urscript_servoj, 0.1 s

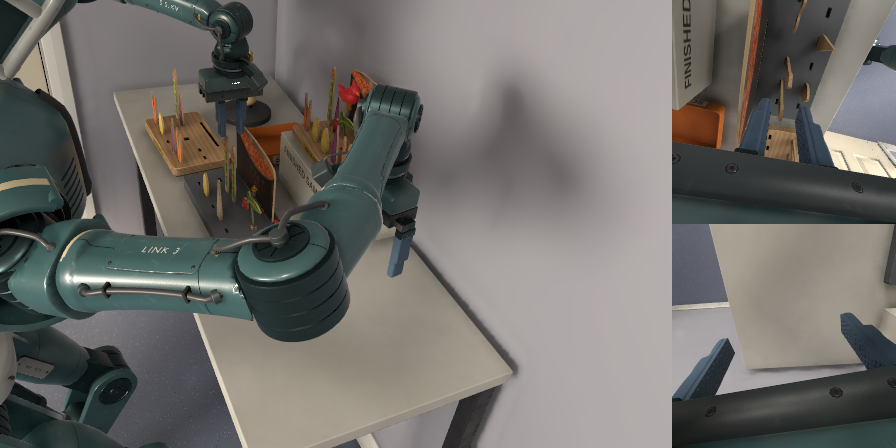R joints 121 54 -110 96 -72 93 -141, 468 -292 240, 0 0 -100, 0 100 0, 110. L joints 114 36 -110 96 -71 83 -40, 474 161 190, -1 1 -100, -99 10 1, 26. Torso joints 355. Base. Camera 15 -776 783, 49 61 -62, 82 -56 10
servoj([2.1069, 0.9359, -1.9275, 1.6697, -1.2552, 1.6256, -2.4557]) # right
rq_move(0) # right
servoj([1.9869, 0.6272, -1.9195, 1.6809, -1.2458, 1.4555, -0.6997]) # left
rq_move(195) # left
set_torso([0.355])
set_base([0.000, 0.000, 0.0000])

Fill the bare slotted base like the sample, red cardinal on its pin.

servoj([1.9694, 0.4904, -1.9073, 1.6487, -1.2256, 1.4194, -0.6061]) # left
set_base([0.000, 0.000, 0.0001])
